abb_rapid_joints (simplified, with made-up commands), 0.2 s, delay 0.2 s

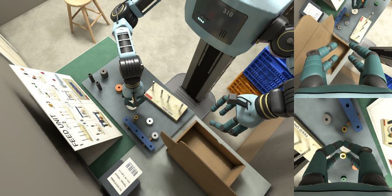R joints 57 21 -60 92 -122 97 -89, 494 -40 95, 8 12 -99, 85 -53 1, 0, tips 19 -6 131, 19 7 131, -19 15 131, -19 -15 131. L joints 47 75 -15 127 -75 95 -96, 396 246 312, 26 -37 -89, -82 -58 0, 27, tips 19 22 131, 19 -22 131, -19 -22 131, -19 22 131. Torso joints 740. Base. Camera 673 217 847, -28 -28 -92, -73 69 1
T_ROB_R: MoveAbsJ [57.4,20.5,-60.4,92.3,-121.6,97.4,-89.0], v10, fine, tool0;
T_ROB_R: g_MoveTo 0.0;
T_ROB_R: Set_thumb [18.6,-6.0,130.7];
T_ROB_R: Set_index [18.6,6.8,130.6];
T_ROB_R: Set_middle [-18.6,15.0,130.8];
T_ROB_R: Set_ring [-18.6,-15.4,131.0];
T_ROB_L: MoveAbsJ [46.6,75.1,-15.1,127.0,-75.1,95.1,-95.5], v10, fine, tool0;
T_ROB_L: g_MoveTo 26.9;
T_ROB_L: Set_thumb [18.6,21.6,131.2];
T_ROB_L: Set_index [18.6,-21.6,131.1];
T_ROB_L: Set_middle [-18.6,-21.6,131.1];
T_ROB_L: Set_ring [-18.6,21.6,131.1];
Set_torso [740.5];
Set_base [0.0,0.0,0.0];

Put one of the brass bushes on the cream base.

T_ROB_R: MoveAbsJ [62.6,15.3,-66.7,105.4,-116.0,102.9,-68.7], v300, fine, tool0;
T_ROB_R: Set_thumb [18.6,-3.3,129.7];
T_ROB_R: Set_index [18.6,2.0,128.7];
T_ROB_R: Set_middle [-18.6,9.4,128.8];
T_ROB_R: Set_ring [-18.6,-9.6,128.8];
T_ROB_L: MoveAbsJ [46.5,75.1,-15.1,127.0,-75.2,95.0,-95.6], v10, fine, tool0;
T_ROB_L: g_MoveTo 26.6;
T_ROB_L: Set_thumb [18.6,21.8,131.6];
T_ROB_L: Set_index [18.6,-21.5,131.5];
T_ROB_L: Set_middle [-18.6,-21.5,131.5];
T_ROB_L: Set_ring [-18.6,21.5,131.5];
